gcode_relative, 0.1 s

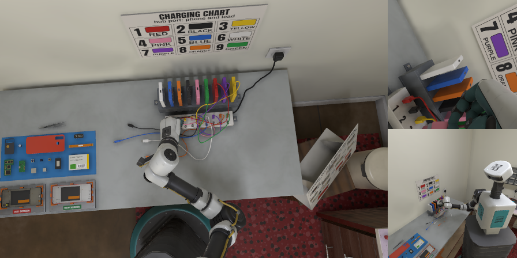R 395 -460 993, -11 -39 -91, 89 -44 9, 0, tips 17 41 106, 20 50 107, 7 45 63, -10 43 56, -22 42 51. Base. Camera 206 -383 2091, 13 -11 -99, -69 -72 -1

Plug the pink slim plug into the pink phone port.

G91 G1 X1.4 Y-9.5 Z5.5 A-2.8 B0.2 C-1.5 S0.0
